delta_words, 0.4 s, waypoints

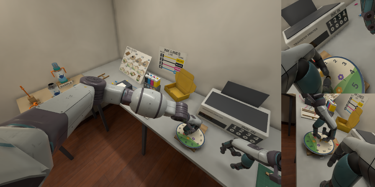R 436 608 210, -13 99 -2, -21 -1 98, 27, tips 22 25 153, 22 90 155, 9 54 93. L 324 670 383, 5 99 -11, -90 0 -44, 0, tips 24 -42 134, 27 -71 136, 9 -55 85. Base. Camera 718, 0 66 75, 100 0 0

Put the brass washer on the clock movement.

R right 0 open 1t500500500i500500500m500500500 L down 12 close 1t500497498i500503499m500500500 B500500500
